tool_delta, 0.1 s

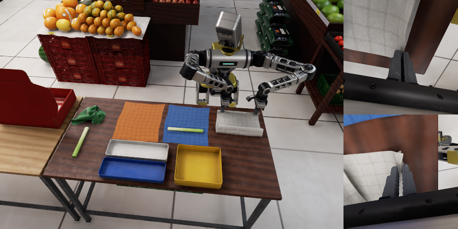R 349 1118 1117, 1 100 0, 10 0 99, 8. L 571 1118 1095, 1 100 0, 11 0 99, 2. Base. Camera 1159, 0 72 69, 100 0 0

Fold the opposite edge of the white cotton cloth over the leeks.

R502488471500500500499 L502488471500500500501 B500500500
